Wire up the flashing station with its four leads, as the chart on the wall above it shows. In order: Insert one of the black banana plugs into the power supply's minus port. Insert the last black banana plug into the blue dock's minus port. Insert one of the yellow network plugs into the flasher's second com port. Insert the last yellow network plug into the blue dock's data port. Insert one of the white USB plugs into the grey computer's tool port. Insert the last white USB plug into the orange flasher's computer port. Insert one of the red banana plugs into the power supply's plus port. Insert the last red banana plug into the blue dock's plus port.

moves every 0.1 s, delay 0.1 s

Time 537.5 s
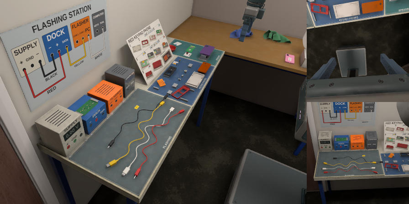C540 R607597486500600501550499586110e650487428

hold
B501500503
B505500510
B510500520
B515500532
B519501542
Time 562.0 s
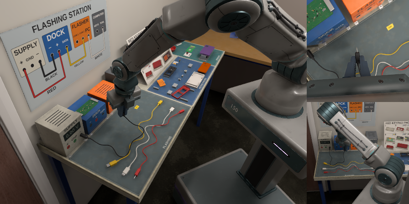C540 R475646402487598515574499568009e537529360

R472505484500481501500
R473506485500481500500e491512504
R474511487500482500500e489516505
R476516489500484501500e488518507
R483520495500490501500
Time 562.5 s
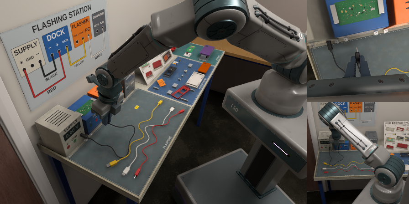C540 R461651395483598510548499588009e532536362

R491519498
R496512500
hold
hold
hold
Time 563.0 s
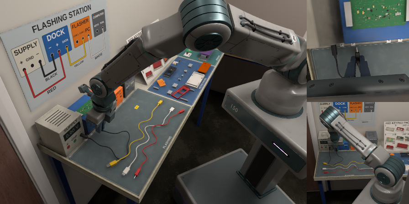C540 R458656394482598510545500589009e529541363

hold
R498500502
R496500503
R495500504
R496500503
R495500503
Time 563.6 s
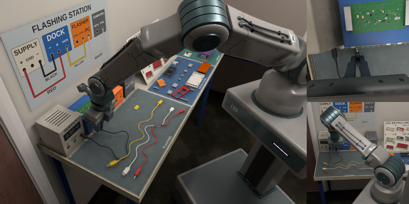C540 R457656395482598510545499589009e529542364

R494500503
R495500503
R495499503
R493499504500500500500
R492500504
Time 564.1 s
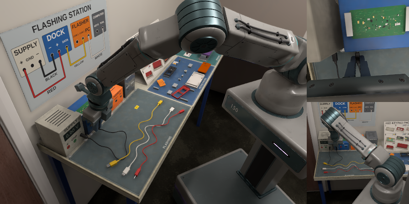C540 R455656396483598509545499589009e527544365

R492500504
R490500505
R488500506
R487500507
R486500508
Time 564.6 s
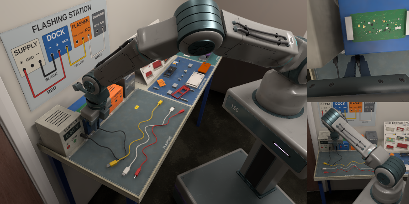C540 R453656397485599509545499589009e527545366

R485501508
R484501509
R482501510
R498502501500500500500 B500500500
hold
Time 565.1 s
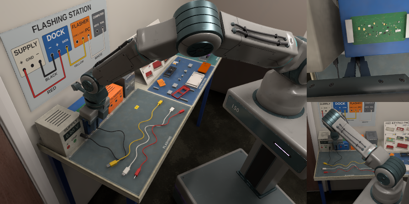C540 R453656397486599509545499589009e526546367

hold
hold
hold
R497503501
hold
R499503500
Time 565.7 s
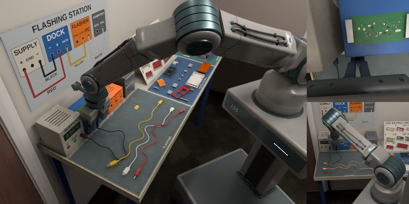C540 R453656397486599509545499589009e526546367

R500503499
R501502499
hold
hold
hold
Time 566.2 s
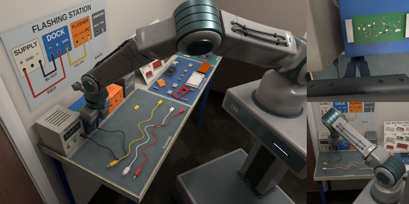C540 R453656397485598509545499589009e527545366

R501502499499500499513
hold
R500502500
hold
R500498501
R503490499
